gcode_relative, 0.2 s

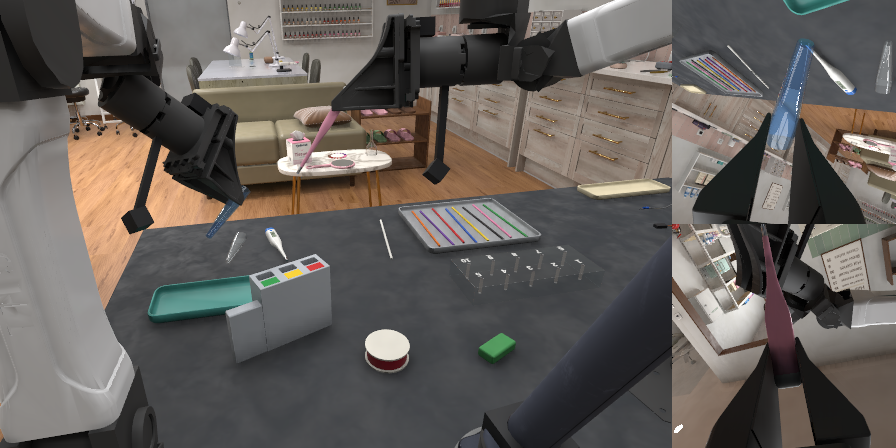R 352 28 268, 28 96 -2, -94 28 19, 18. L 410 173 142, 27 -68 -69, 78 57 -26, 22. Camera -164 184 367, 87 -24 -43, -28 -96 -3

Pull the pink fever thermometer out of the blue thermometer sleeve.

T1 G91 G1 X-8.0 Y10.9 Z-7.1 A-5.3 B0.4 C-6.0 S14.2
T2 G91 G1 X12.9 Y11.5 Z-4.8 A3.4 B2.5 C7.1 S18.1
